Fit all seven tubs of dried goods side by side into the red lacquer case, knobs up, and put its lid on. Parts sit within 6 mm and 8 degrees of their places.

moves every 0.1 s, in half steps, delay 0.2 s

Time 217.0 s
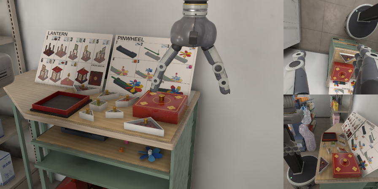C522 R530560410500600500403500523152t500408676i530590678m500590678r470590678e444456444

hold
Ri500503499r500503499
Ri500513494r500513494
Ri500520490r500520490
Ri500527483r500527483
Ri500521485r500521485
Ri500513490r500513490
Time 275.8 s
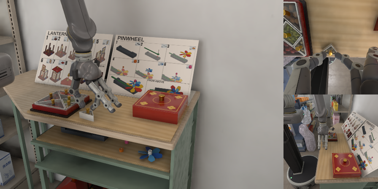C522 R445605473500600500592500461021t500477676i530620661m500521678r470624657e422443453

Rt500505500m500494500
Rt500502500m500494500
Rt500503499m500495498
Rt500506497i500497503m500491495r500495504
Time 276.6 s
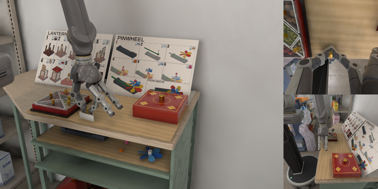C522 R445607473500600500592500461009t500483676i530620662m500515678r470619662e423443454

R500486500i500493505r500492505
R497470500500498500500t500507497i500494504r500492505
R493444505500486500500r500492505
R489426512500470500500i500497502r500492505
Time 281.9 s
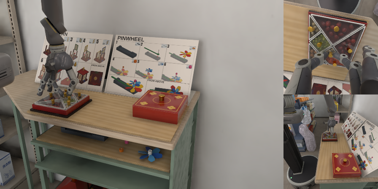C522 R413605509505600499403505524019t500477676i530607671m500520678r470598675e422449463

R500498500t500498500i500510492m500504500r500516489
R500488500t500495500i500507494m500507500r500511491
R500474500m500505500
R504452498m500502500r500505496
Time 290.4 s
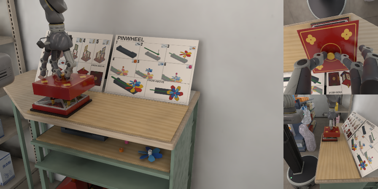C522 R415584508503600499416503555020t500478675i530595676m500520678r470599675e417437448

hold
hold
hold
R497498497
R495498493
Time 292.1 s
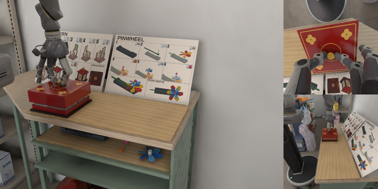C522 R411591503502600499416502554020t500478675i530595676m500520678r470599675e417439452

R500516500
R500516500
R500514500e506508511
R500512500e508508509
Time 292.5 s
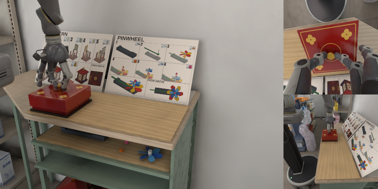C522 R411595503502600499416502554020t500478675i530595676m500520678r470599675e418441454

R500508500e502504507
R500504500e500502503
hold
hold
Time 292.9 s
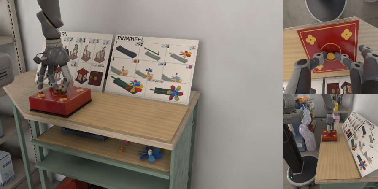C522 R411598503502600499416502554020t500478675i530595676m500520678r470599675e419443457

hold
R500500500t500507498m500488496
R500502500t500501500m500499500
Rt500499500m500501500
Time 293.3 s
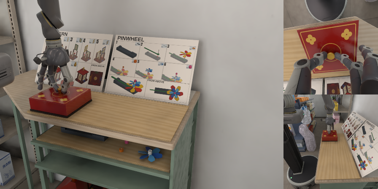C522 R411598503502600499416502554020t500477675i530595676m500521678r470599675e419443457

Rt500497500m500502500
Rt500496500m500503500
Rt500494500i500508496m500505500r500507496
Ri500516491r500514491
R500498500i500517490m500503500r500518487
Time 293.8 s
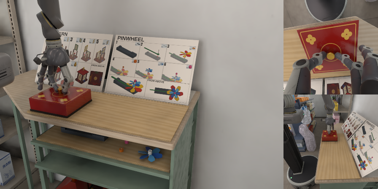C522 R411598503502600499416502554029t500473676i530597675m500525678r470601674e419443457

R498488499t500490500i500516490m500510500r500514490
R500476497t500485500i500512492m500515500r500512491
R501456498i500510493
R500436500i500507494r500504497
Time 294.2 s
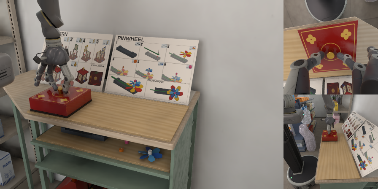C522 R411596503502600499416502554049t500463676i530617663m500535678r470621661e418441454

R500416500500500500500
R500404500
R498410499r500502498
R500428500
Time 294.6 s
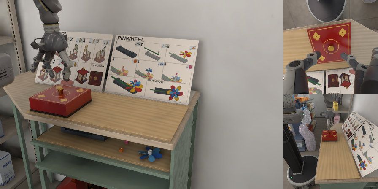C522 R411578503503600500416502554063t500456676i530624657m500542678r470623659e412432441

R502452501
R502470501
R500486500
hold
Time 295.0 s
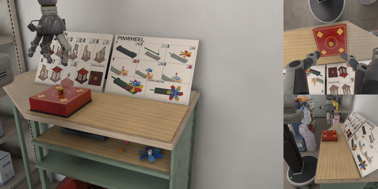C522 R411566503502600500416502554063t500456676i530624657m500542678r470623659e406427433

hold
hold
hold
hold
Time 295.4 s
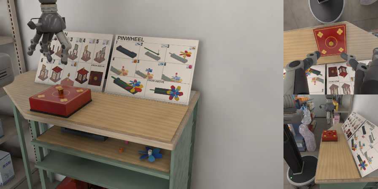C522 R411566503502600500416502554063t500456676i530624657m500542678r470623659e405427433

hold
hold
hold
hold
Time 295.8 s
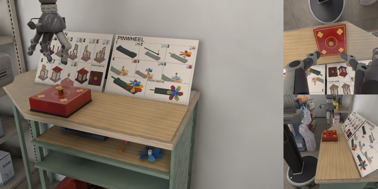C522 R411566503502600500416502554063t500456676i530624657m500542678r470623659e405427433

hold
hold
hold
hold
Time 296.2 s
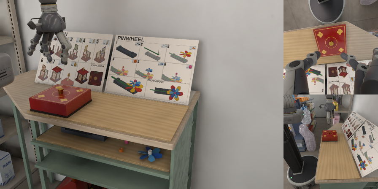C522 R411566503502600500416502554063t500456676i530624657m500542678r470623659e405427433

done
